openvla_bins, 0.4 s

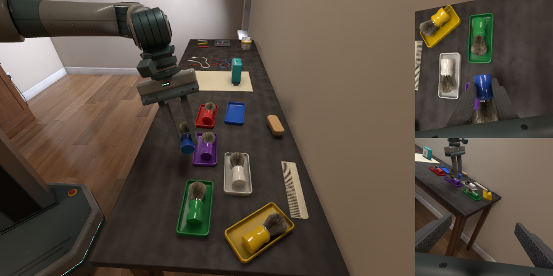R -454 191 157, 88 -1 47, 44 39 -81, 128. L -52 8 518, 24 88 40, -97 23 8, 32. Camera 439, -1 -76 -65

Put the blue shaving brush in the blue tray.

128 128 128 128 128 128 255 166 86 177 128 142 138 43
